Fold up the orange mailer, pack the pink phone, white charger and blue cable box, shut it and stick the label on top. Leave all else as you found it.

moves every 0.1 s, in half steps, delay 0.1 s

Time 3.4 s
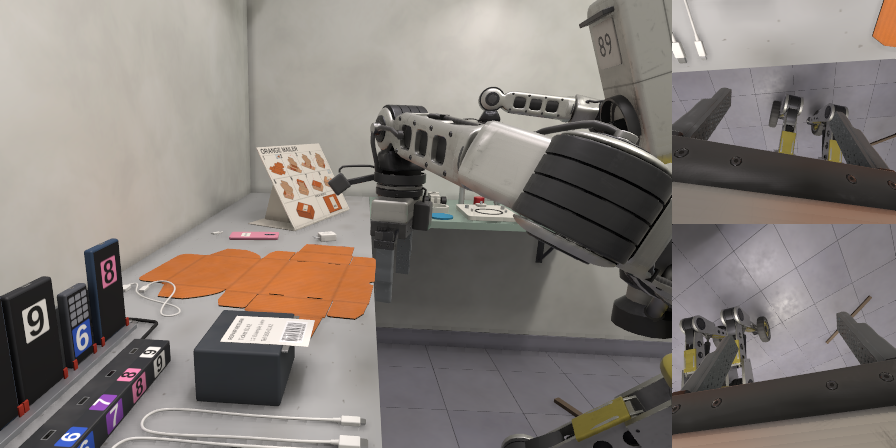C513 R602539544500600500534500594110e671495524 L525557396500600500534500594110e551513329

hold
R500496500 L500496500
R500488500e500488500 L500488500e500488500
R500476500e500474500 L500476500e500474500
R500466500e500464500 L500466500e500464500
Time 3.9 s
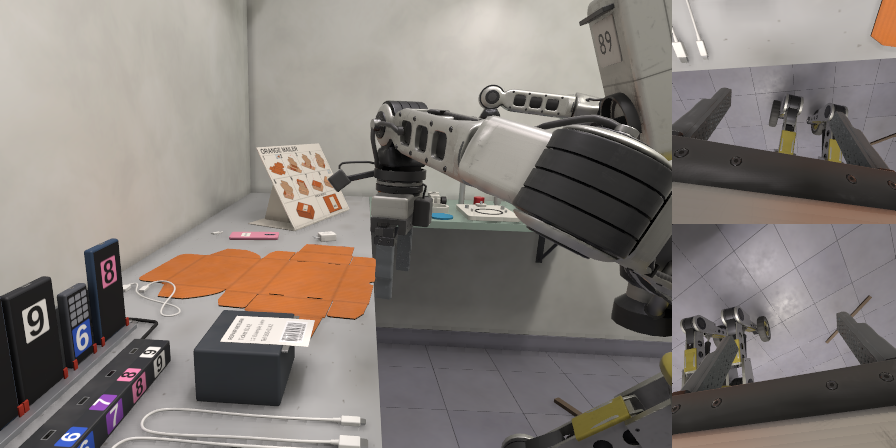C513 R602536545500600500534500594110e670492524 L525554396500600500534500594110e551510329

R500456500e500460500 L500456500e500460500
R500446500e498456498 L500446500e500456502
R500452500e498456498 L500452500e500456502
R500460500e500458500 L500460500e500458500
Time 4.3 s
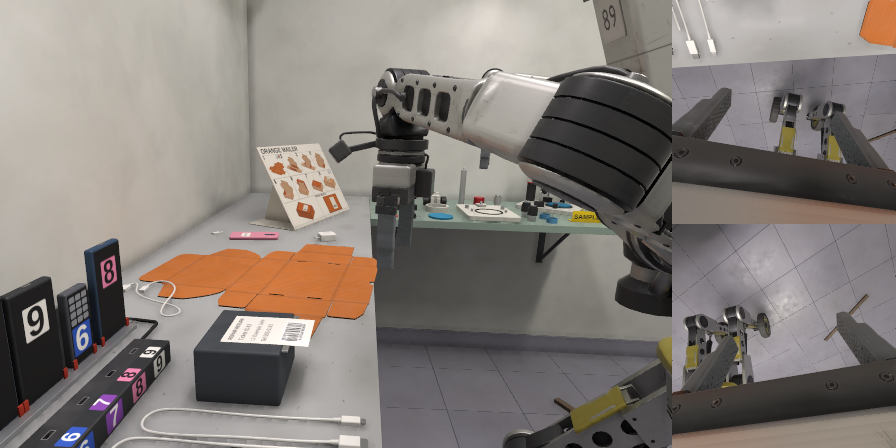C513 R602525545500600500534500594110e670482523 L525543396500600500534500594110e551500330

R500462500e500460500 L500462500e500460500
R500460500e500460500 L500460500e500462500
R500462500e500462500 L500462500e500462500
R500462500e500462500 L500462500e500462500
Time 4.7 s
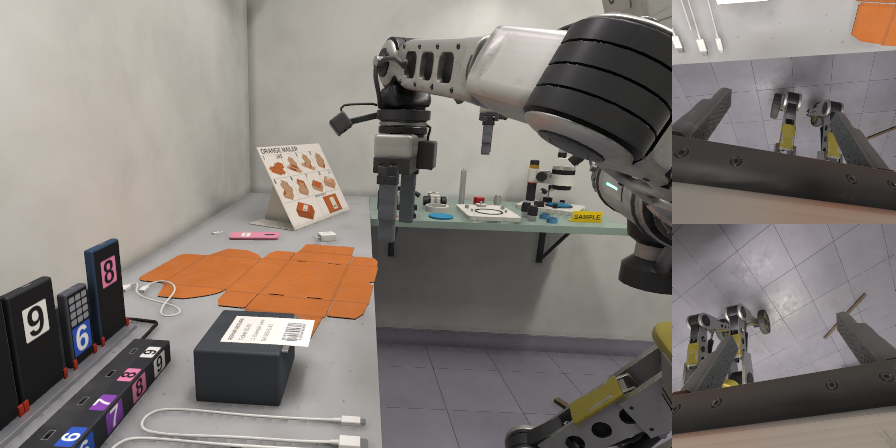C513 R602516544500600500534500594110e670474523 L525534396500600500534500594110e551492330

R500464500e500462500 L500464500e500462500
R500462500e500462500 L500462500e500462500
R500462500e500462500 L500462500e500462500
R500462500e500462500 L500462500e500462500
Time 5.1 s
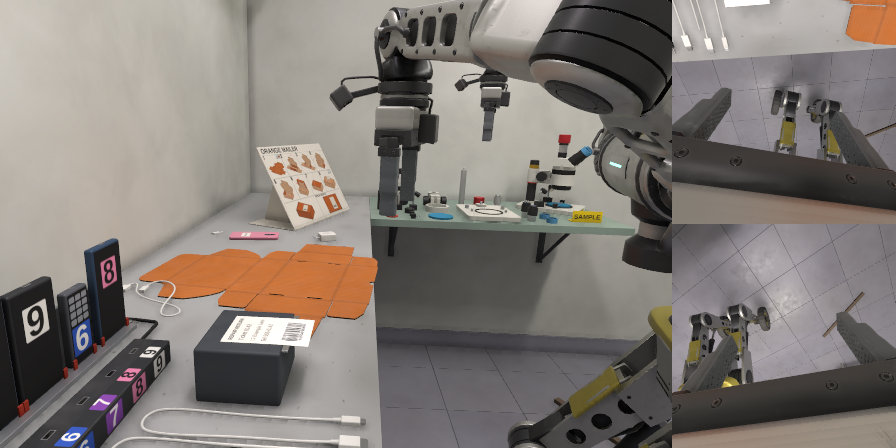C513 R602508545500600500534500594110e670465523 L525526396500600500534500594110e551483330

R500462500e500462500 L500462500e500462500
R500464500e500462502 L500464500e500462500
R500462500e500462502 L500464500e500460500
R500464500e502462502 L500464500e500462498
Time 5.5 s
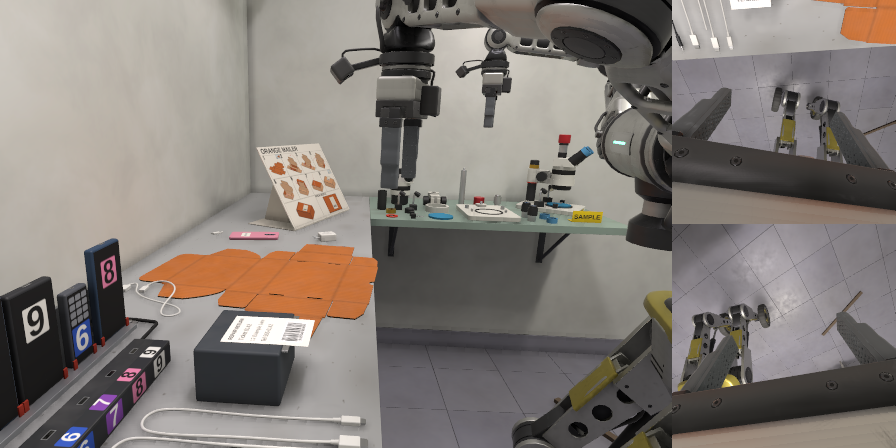C513 R602499544500600500534500594110e670457524 L525518396500600500534500594110e551474330

R500472500e502464502 L500470500e498464498
R500484500e502476502 L500484500e500476498
L500494500
hold
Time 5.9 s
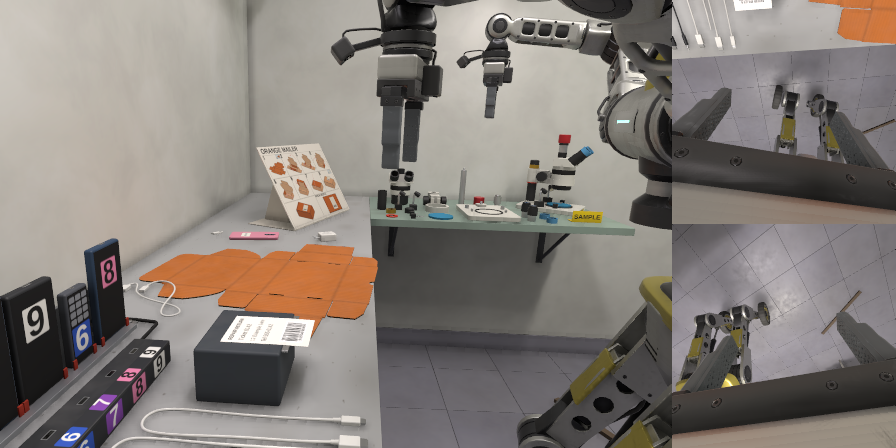C513 R602495544500600500534500594110e671451524 L525514396500600500534500594110e551469329

R500498500
hold
hold
L500500500 B502500500
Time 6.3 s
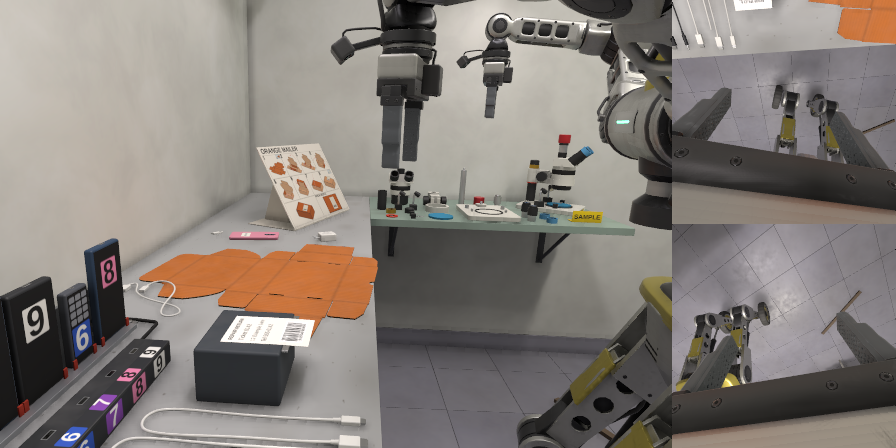C513 R602495544500600500534500594110e671451524 L525513396500600500534500594110e551469329

B509500502
B522500505
B536500508
B548500510
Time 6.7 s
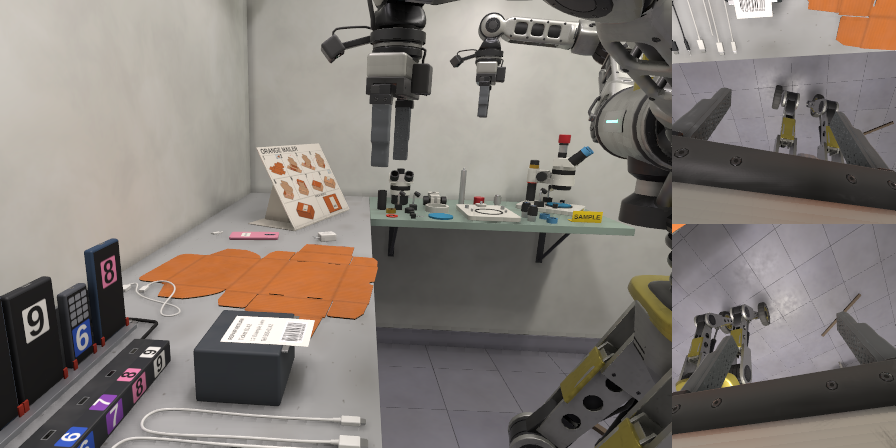C513 R593495547500600500533500594110e661451527 L517513397500600500533500595110e544469331

B555501511
B559501512
B559501512
B555500511
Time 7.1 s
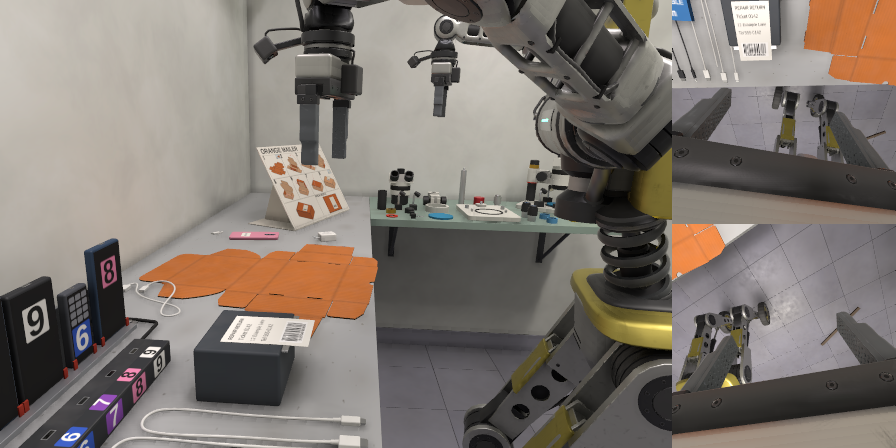C513 R563495553500600500529500596110e632451536 L493513401500600500529500596110e522469336

B548500510
B539500508
B526501506
B512500503
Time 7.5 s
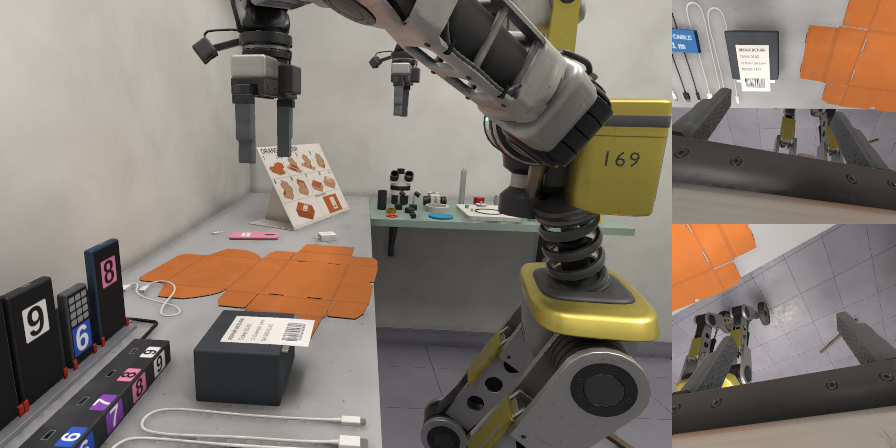C513 R542496557501600500527500596110e612451542 L476514403500600500527500596110e508469339

hold
hold
hold
hold
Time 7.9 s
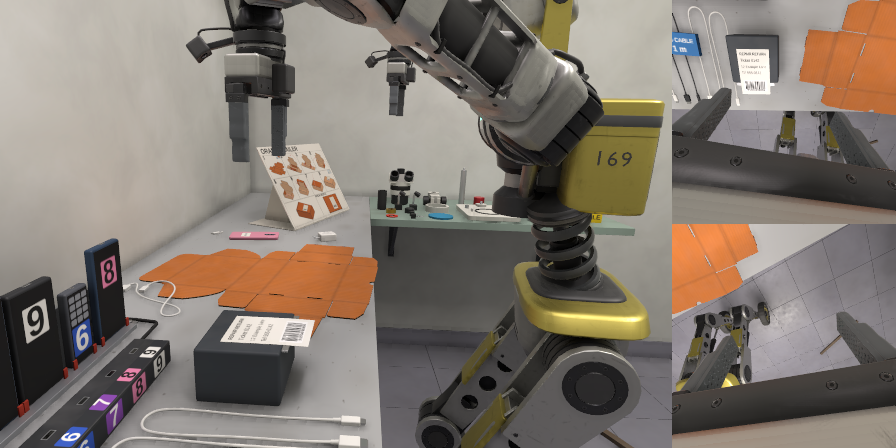C513 R543495557500600500527500596110e612451542 L477513403500600500527500596110e507469339

hold
hold
hold
R502502504
R503506510498504502500
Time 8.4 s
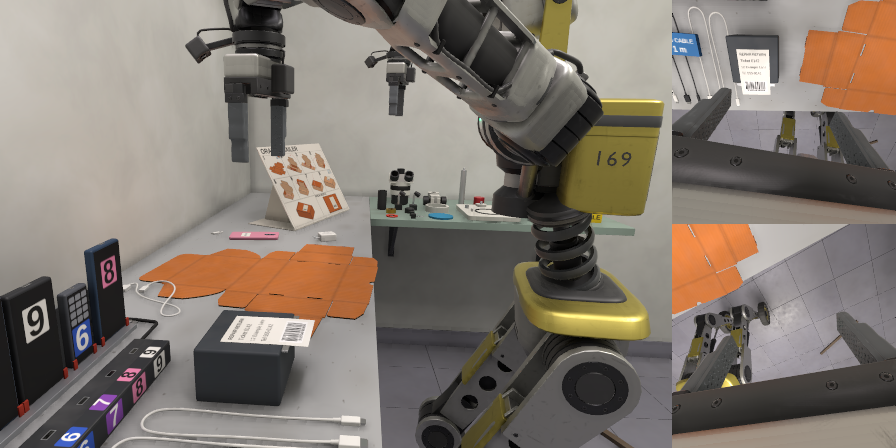C513 R543495558500600500527500596110e612452542 L476513403500600500527500596110e507469339

R506510519495506506500
R507516525493508507500
R509524531491510509500
R510532537489512511500e519550526
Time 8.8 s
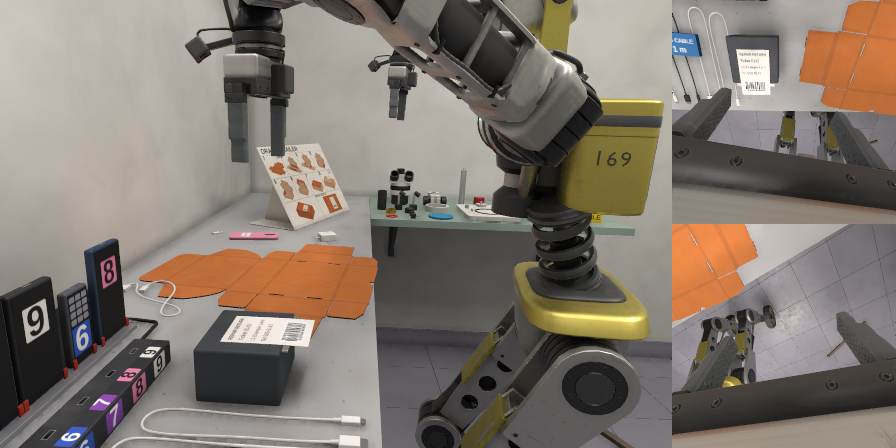C513 R544499563495600495533507594110e615457545 L476513403500600500527500596110e507469339

R508542541487512513500e519562530
R504554541485512510500e513566530
R498564538483512510500e505572531
R488572533483512510500e499578530
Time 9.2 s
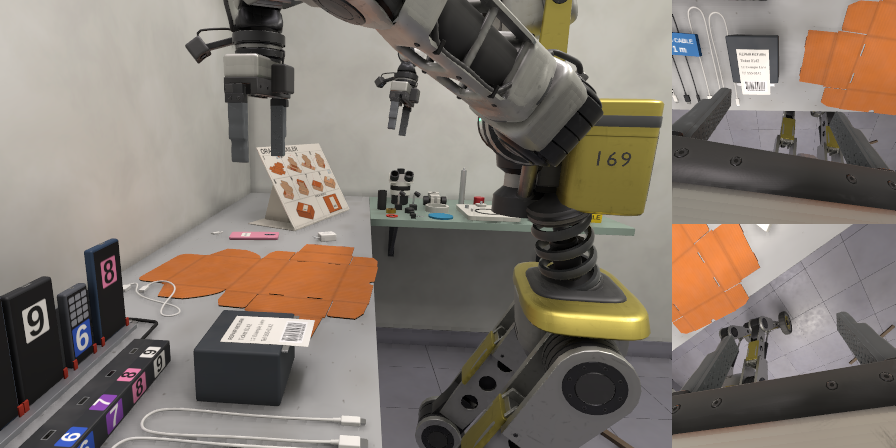C513 R545510572485598484540521589110e618472552 L476513403500600500527500596110e507469339

R479582524483508508500e489584529
R466590512481506506500e477590528
R450594501481502504500e461588526
R437594487484498502500
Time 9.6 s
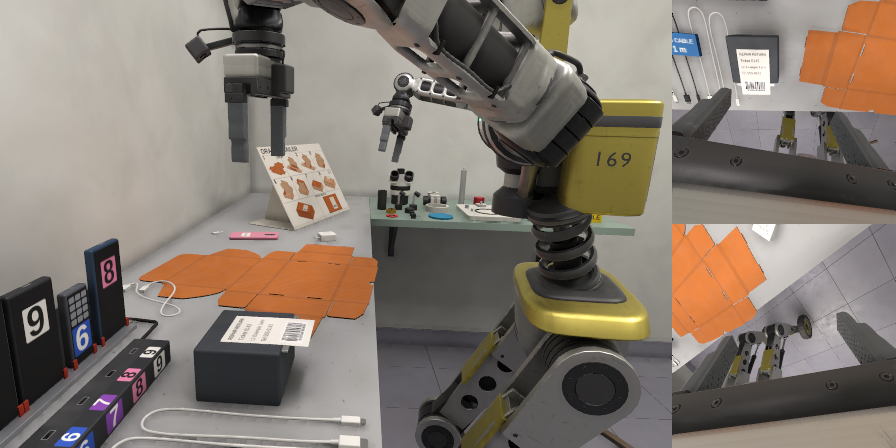C513 R537530575479593471542536583110e612491558 L476513403500600500527500596110e507469339

R424594474484496500500e434578517
R414590460486494496500e421572509
R405578447492492495500e413556503
R402568437497490494500e406546496
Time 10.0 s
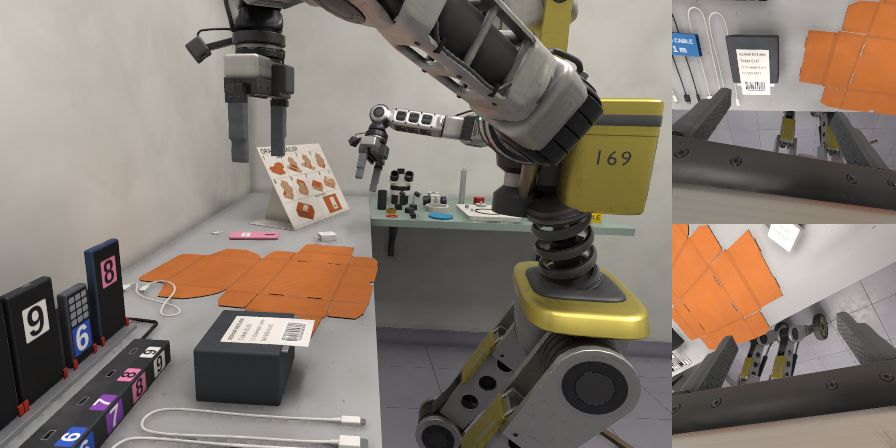C513 R519549566482590461539543581110e595507560 L476514403500600500527500596110e507469339

R403558429499488492500e401534489
R404548425505486490500e395520482
R408534425511486491500e400512475
R413522428513486493500e405502469
